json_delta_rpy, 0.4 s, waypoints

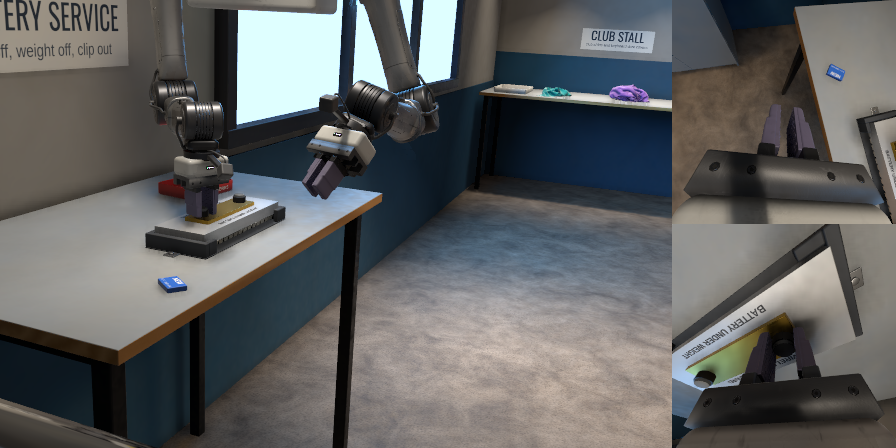R 334 14 69, 0 0 -100, 89 -46 0, 25. L 493 302 179, 64 -31 -70, -44 -90 0, 12. Base. Camera 1587 646 442, -93 -26 -27, -29 96 5

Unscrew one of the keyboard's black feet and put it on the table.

{"right": {"position": {"x": 0.0, "y": 0.0, "z": 1.0}, "rotation": {"roll": 0.0, "pitch": 0.0, "yaw": 46.8}, "grip": 0.00}, "left": {"position": {"x": 0.1, "y": 0.0, "z": 0.0}}, "base": {"forward": -0.2, "left": 0.0, "turn_left": 0.0}}
